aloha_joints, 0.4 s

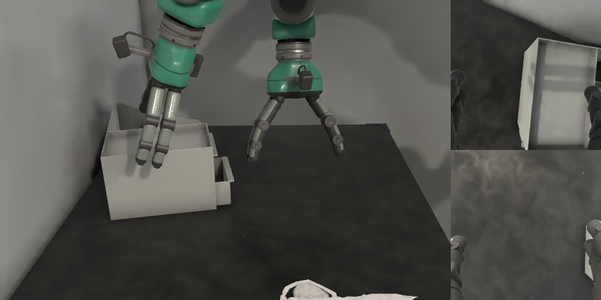R joints -19 16 12 16 1 21 -16, 692 -61 90, -3 28 -96, 96 29 5, 126, tips 0 -75 145, 12 74 147, -12 74 147. L joints -3 23 -7 4 0 23 126, 912 36 166, 41 -3 -91, 31 -94 17, 126, tips 0 75 146, 12 -74 147, -12 -74 147. Camera 689 699 441, 15 -90 -42, -99 -14 -5
[-0.056, 0.403, -0.114, 0.072, -0.005, 0.408, 2.207, 1.00, 0.000, 0.075, 0.146, 0.012, -0.074, 0.147, -0.012, -0.074, 0.147, -0.335, 0.285, 0.204, 0.287, 0.020, 0.375, -0.286, 1.00, 0.000, -0.075, 0.145, 0.012, 0.074, 0.147, -0.012, 0.074, 0.147]

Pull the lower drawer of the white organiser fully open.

[-0.077, 0.403, -0.116, 0.071, 0.014, 0.406, 2.229, 1.00, 0.000, 0.076, 0.145, 0.012, -0.074, 0.147, -0.012, -0.074, 0.147, -0.343, 0.299, 0.210, 0.265, 0.034, 0.386, -0.296, 1.00, 0.000, -0.075, 0.145, 0.012, 0.074, 0.147, -0.012, 0.074, 0.147]
